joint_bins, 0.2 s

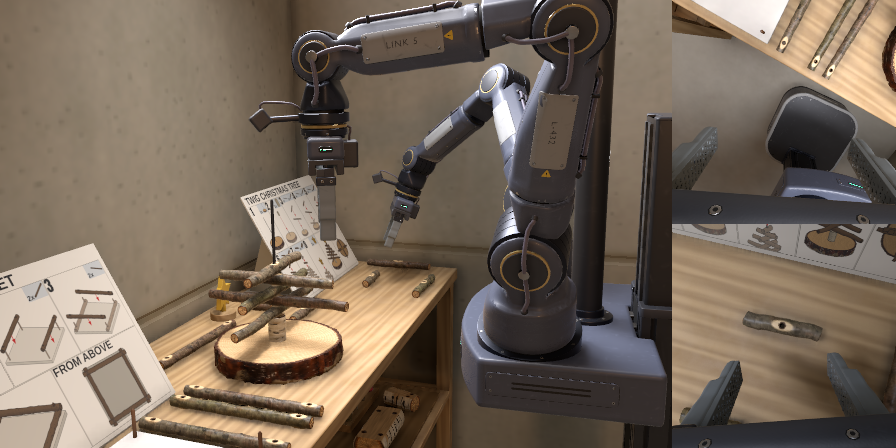R joints 59 31 19 85 -7 41 -60, 448 -543 118, 35 10 -93, 26 -97 -1, 71. L joints -4 -7 -9 102 -21 83 18, 331 329 342, 0 0 -100, 34 -94 0, 110. Torso joints 537. Base. Camera 29 1238 535, 30 -93 -20, -95 -30 -2

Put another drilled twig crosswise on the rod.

136 141 122 103 132 133 130 165 128 128 128 128 128 128 128 255 128 128 128 128
